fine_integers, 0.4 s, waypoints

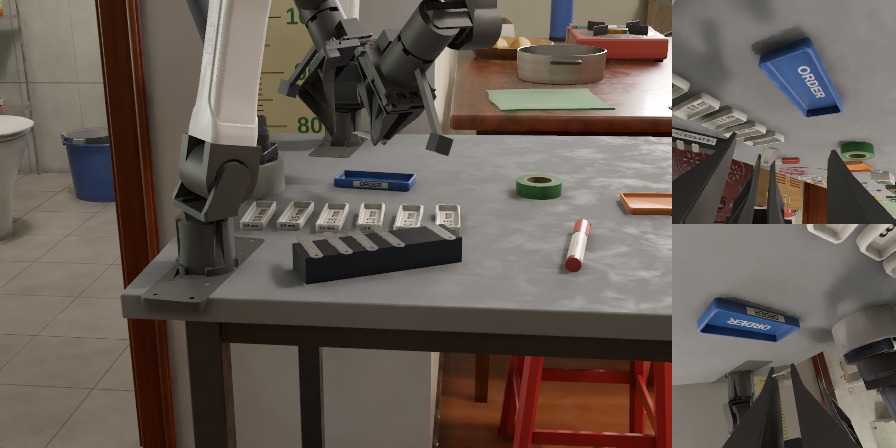R 193 -3 84, -56 45 -70, -66 -75 5, 12. L 139 54 90, 50 -39 -77, 64 76 3, 73. Camera 450 -1177 360, -25 92 -31, 97 26 -2
19284,-316,8402,-25145,9800,10933,1201,13893,5413,8978,8591,23180,-2750,7294

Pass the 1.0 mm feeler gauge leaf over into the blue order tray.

19377,246,8115,-25479,9251,10813,1005,11557,8333,12782,8971,25180,-828,7294
